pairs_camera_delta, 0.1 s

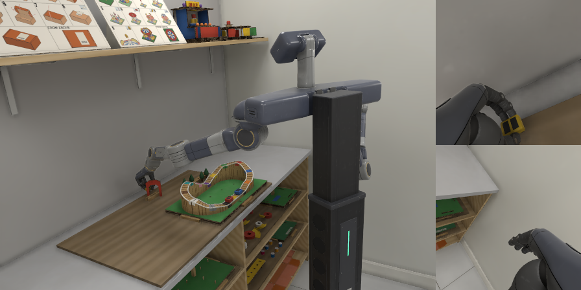R 673 -7 1796, 8 96 28, 10 -29 95, 96, tips 15 -12 123, 21 106 124, 4 106 125, -13 107 122, -28 104 102. L -351 214 1769, 14 90 41, 90 5 -43, 21, tips 15 -29 124, 24 -65 125, 7 -65 125, -10 -41 58, -22 -41 53. Base. Camera 725, -8 -96 -28

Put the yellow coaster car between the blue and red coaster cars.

R: position x=+0 y=+0 z=+0 | L: position x=+0 y=-7 z=-3 rotation rx=+0.0 ry=+0.0 rz=-0.1 grip=-15 thumb thumb_x=+1 thumb_y=-12 thumb_z=-3 index index_x=-1 index_y=+7 index_z=-2 middle middle_x=+0 middle_y=+6 middle_z=-2 ring ring_x=+0 ring_y=+0 ring_z=+0 little little_x=+0 little_y=-1 little_z=-1 | base forward=+0 left=+0 turn_left=+0.0
